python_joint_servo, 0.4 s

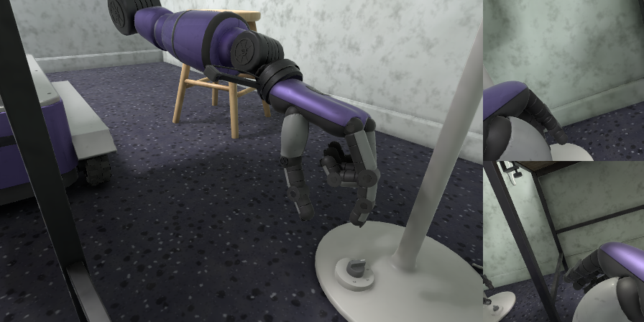R joints -6 20 -31 120 -7 -20 72, 529 -22 321, 25 79 -57, 97 -21 13, 168, tips 26 -18 216, 37 182 218, 7 183 219, -22 184 213, -49 181 180. L joints 23 9 9 82 23 -28 1, 889 484 178, 40 -18 -90, -90 -28 -34, 38, tips 26 -37 218, 26 -127 219, 11 -76 130, -18 -70 116, -37 -69 104. Torso joints 113. Camera 1126 112 484, -70 53 -47, 59 81 3
right.servo_j([-0.100, 0.357, -0.539, 2.101, -0.122, -0.353, 1.253])
right.gripper.move(0.168)
right.move_thumb(0.026, -0.018, 0.216)
right.move_index(0.037, 0.182, 0.218)
right.move_middle(0.007, 0.183, 0.219)
right.move_ring(-0.022, 0.184, 0.213)
right.move_little(-0.049, 0.181, 0.180)
left.servo_j([0.407, 0.149, 0.158, 1.428, 0.402, -0.496, 0.017])
left.gripper.move(0.038)
left.move_thumb(0.026, -0.037, 0.218)
left.move_index(0.026, -0.127, 0.219)
left.move_middle(0.011, -0.076, 0.130)
left.move_ring(-0.018, -0.070, 0.116)
left.move_little(-0.037, -0.069, 0.104)
torso.move(0.113)

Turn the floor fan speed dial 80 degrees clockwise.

right.servo_j([-0.099, 0.358, -0.540, 2.101, -0.121, -0.353, 1.253])
left.servo_j([0.505, 0.137, 0.052, 1.397, -0.098, -0.683, 0.268])
left.move_index(0.026, -0.127, 0.220)
left.move_middle(0.011, -0.076, 0.131)
